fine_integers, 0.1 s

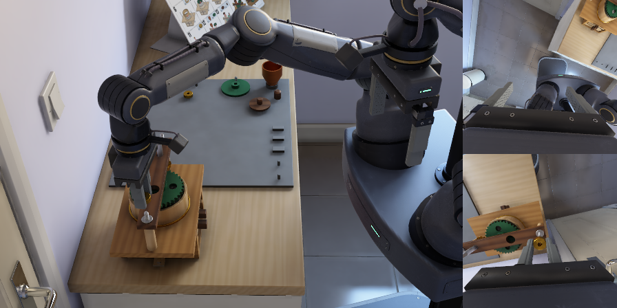R 626 -25 234, -1 0 -100, 43 90 0, 25. L 268 221 493, 0 0 -100, 0 -100 0, 110. Base. Camera 653 864 1070, -17 -74 -65, -97 25 -4
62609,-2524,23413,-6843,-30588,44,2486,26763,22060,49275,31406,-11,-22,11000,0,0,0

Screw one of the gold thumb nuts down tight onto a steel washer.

62631,-2506,22812,-6843,-30586,49,0,26778,22070,49271,31412,-10,-6,11000,-12,-6,1
